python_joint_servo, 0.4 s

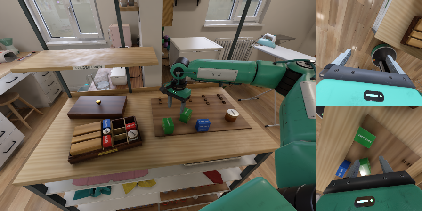R joints 104 57 -104 106 -83 85 -69, 564 -307 114, 0 1 -100, 89 46 0, 61. L joints 139 68 -123 103 109 -98 32, 513 438 268, 0 0 -100, 0 -100 0, 110. Torso joints 619. Base. Head -23 39. Camera 134 -33 541, 71 -30 -63, -38 -92 0
right.servo_j([1.807, 0.989, -1.809, 1.854, -1.450, 1.486, -1.202])
right.gripper.move(0.061)
left.servo_j([2.419, 1.184, -2.150, 1.802, 1.907, -1.718, 0.554])
left.gripper.move(0.110)
torso.move(0.619)
base.move(0.000, 0.000, 0.000)
head.move(-0.395, 0.682)

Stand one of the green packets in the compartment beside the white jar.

right.servo_j([1.786, 1.106, -1.806, 1.825, -1.485, 1.501, -1.420])
left.servo_j([2.419, 1.183, -2.150, 1.801, 1.907, -1.718, 0.553])
